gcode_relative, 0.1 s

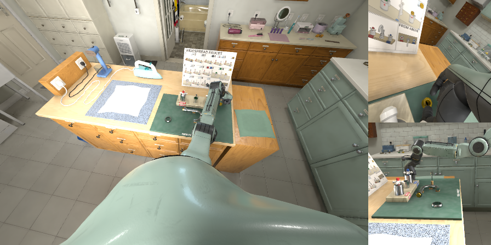R 709 -430 23, 0 0 -100, 28 -96 0, 15, tips 22 32 129, 23 81 130, 8 52 89, -13 49 79. Camera 100 -13 762, 55 -10 -83, -18 -98 0

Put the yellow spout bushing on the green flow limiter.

G91 G1 X0.1 Y0.0 Z-1.6 A0.0 B0.0 C0.0 S15.4
